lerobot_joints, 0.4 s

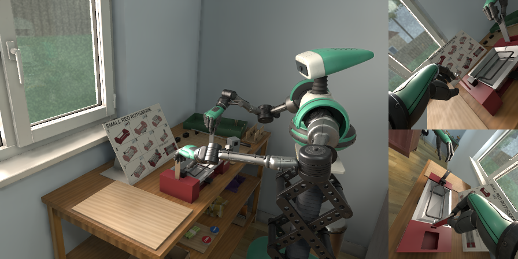R joints 51 31 -40 107 62 -75 -6, 500 -26 218, 8 11 -99, 53 84 13, 0, tips 15 36 124, 17 50 124, 6 45 62, -10 43 56, -22 42 51. L joints 47 82 -52 98 132 -33 -57, 534 328 202, 31 -29 -90, -68 59 -43, 26, tips 15 -39 125, 21 -80 126, 4 -80 125, -12 -81 122, -28 -83 109. Torso joints 292. Base. Camera 276 1390 789, 20 -91 -37, -97 -24 5
{"right_j1.pos": 50.9, "right_j2.pos": 30.5, "right_j3.pos": -39.6, "right_j4.pos": 107.0, "right_j5.pos": 61.7, "right_j6.pos": -75.3, "right_j7.pos": -6.1, "right_grip.pos": 0, "right_thumb_x.pos": 15.2, "right_thumb_y.pos": 35.9, "right_thumb_z.pos": 123.6, "right_index_x.pos": 16.9, "right_index_y.pos": 50.3, "right_index_z.pos": 124.3, "right_middle_x.pos": 6.3, "right_middle_y.pos": 45.4, "right_middle_z.pos": 62.3, "right_ring_x.pos": -9.9, "right_ring_y.pos": 43.1, "right_ring_z.pos": 56.2, "right_little_x.pos": -21.9, "right_little_y.pos": 41.9, "right_little_z.pos": 51.1, "left_j1.pos": 47.5, "left_j2.pos": 82.0, "left_j3.pos": -51.6, "left_j4.pos": 97.5, "left_j5.pos": 132.2, "left_j6.pos": -33.4, "left_j7.pos": -56.7, "left_grip.pos": 27, "left_thumb_x.pos": 15.3, "left_thumb_y.pos": -39.2, "left_thumb_z.pos": 125.1, "left_index_x.pos": 20.6, "left_index_y.pos": -80.1, "left_index_z.pos": 125.6, "left_middle_x.pos": 4.2, "left_middle_y.pos": -79.9, "left_middle_z.pos": 125.0, "left_ring_x.pos": -12.3, "left_ring_y.pos": -80.7, "left_ring_z.pos": 121.8, "left_little_x.pos": -27.7, "left_little_y.pos": -83.1, "left_little_z.pos": 109.2, "t1.pos": 291.6, "forward.pos": 0.0, "left.pos": 0.0, "turn_left.pos": 0.0}

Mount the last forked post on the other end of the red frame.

{"right_j1.pos": 52.3, "right_j2.pos": 29.7, "right_j3.pos": -40.2, "right_j4.pos": 103.6, "right_j5.pos": 65.9, "right_j6.pos": -76.6, "right_j7.pos": -12.8, "right_grip.pos": 0, "right_thumb_x.pos": 22.3, "right_thumb_y.pos": 64.0, "right_thumb_z.pos": 110.5, "right_index_x.pos": 21.9, "right_index_y.pos": 28.3, "right_index_z.pos": 112.3, "right_middle_x.pos": 6.3, "right_middle_y.pos": 45.5, "right_middle_z.pos": 62.3, "right_ring_x.pos": -10.0, "right_ring_y.pos": 42.9, "right_ring_z.pos": 56.1, "right_little_x.pos": -21.4, "right_little_y.pos": 41.5, "right_little_z.pos": 51.4, "left_j1.pos": 47.4, "left_j2.pos": 82.1, "left_j3.pos": -51.6, "left_j4.pos": 97.6, "left_j5.pos": 132.3, "left_j6.pos": -33.3, "left_j7.pos": -56.7, "left_grip.pos": 27, "left_thumb_x.pos": 15.2, "left_thumb_y.pos": -39.3, "left_thumb_z.pos": 125.0, "left_index_x.pos": 21.2, "left_index_y.pos": -80.9, "left_index_z.pos": 125.9, "left_middle_x.pos": 4.1, "left_middle_y.pos": -80.0, "left_middle_z.pos": 125.0, "left_ring_x.pos": -12.6, "left_ring_y.pos": -80.1, "left_ring_z.pos": 121.6, "left_little_x.pos": -27.9, "left_little_y.pos": -82.3, "left_little_z.pos": 109.9, "t1.pos": 291.6, "forward.pos": 0.0, "left.pos": -0.1, "turn_left.pos": 0.0}
